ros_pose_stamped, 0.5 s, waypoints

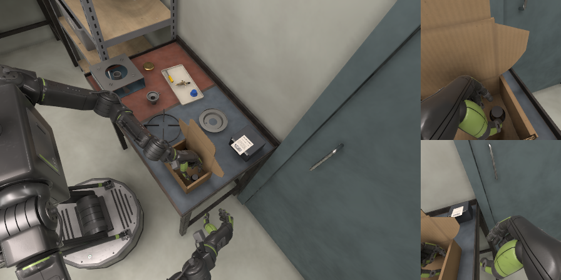R 492 -371 140, 19 75 -63, 97 -25 0, 34, tips 15 23 124, 21 71 125, 4 71 125, -12 72 122, -28 74 109. L 514 -176 44, 10 -49 -87, -98 -19 0, 23, tips 15 -20 124, 15 -73 125, 6 -43 74, -10 -40 66, -22 -39 59. Base. Camera 298 -475 997, 32 38 -87, 88 -46 13
right_pose: {position: {x: 0.4922, y: -0.3711, z: 0.1397}, orientation: {x: -0.713, y: -0.555, z: -0.339, w: 0.261}}
right_gripper: {position: 0.0338}
right_thumb: {thumb_x: 0.0148, thumb_y: 0.0225, thumb_z: 0.1242}
right_index: {index_x: 0.0210, index_y: 0.0712, index_z: 0.1255}
right_middle: {middle_x: 0.0041, middle_y: 0.0714, middle_z: 0.1253}
right_ring: {ring_x: -0.0124, ring_y: 0.0716, ring_z: 0.1218}
right_little: {little_x: -0.0276, little_y: 0.0738, little_z: 0.1092}
left_pose: {position: {x: 0.5141, y: -0.1756, z: 0.0443}, orientation: {x: 0.746, y: -0.613, z: 0.201, w: 0.165}}
left_gripper: {position: 0.0229}
left_thumb: {thumb_x: 0.0149, thumb_y: -0.0205, thumb_z: 0.1241}
left_index: {index_x: 0.0154, index_y: -0.0733, index_z: 0.1253}
left_middle: {middle_x: 0.0063, middle_y: -0.0435, middle_z: 0.0741}
left_ring: {ring_x: -0.0098, ring_y: -0.0399, ring_z: 0.0658}
left_little: {little_x: -0.0219, little_y: -0.0394, little_z: 0.0592}
base: {forward: 0.0000, left: 0.0000, turn_left: 0.000}

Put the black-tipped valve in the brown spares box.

right_pose: {position: {x: 0.4920, y: -0.3711, z: 0.1397}, orientation: {x: -0.714, y: -0.555, z: -0.338, w: 0.261}}
right_gripper: {position: 0.0335}
right_thumb: {thumb_x: 0.0150, thumb_y: 0.0227, thumb_z: 0.1245}
right_index: {index_x: 0.0209, index_y: 0.0708, index_z: 0.1256}
right_middle: {middle_x: 0.0041, middle_y: 0.0710, middle_z: 0.1249}
right_ring: {ring_x: -0.0125, ring_y: 0.0715, ring_z: 0.1218}
right_little: {little_x: -0.0273, little_y: 0.0739, little_z: 0.1092}
left_pose: {position: {x: 0.4919, y: -0.1125, z: 0.1031}, orientation: {x: 0.768, y: -0.559, z: 0.257, w: 0.178}}
left_gripper: {position: 0.0142}
left_thumb: {thumb_x: 0.0150, thumb_y: -0.0272, thumb_z: 0.1231}
left_index: {index_x: 0.0150, index_y: -0.0667, index_z: 0.1243}
left_middle: {middle_x: 0.0063, middle_y: -0.0438, middle_z: 0.0736}
left_ring: {ring_x: -0.0099, ring_y: -0.0399, ring_z: 0.0654}
left_little: {little_x: -0.0207, little_y: -0.0393, little_z: 0.0594}
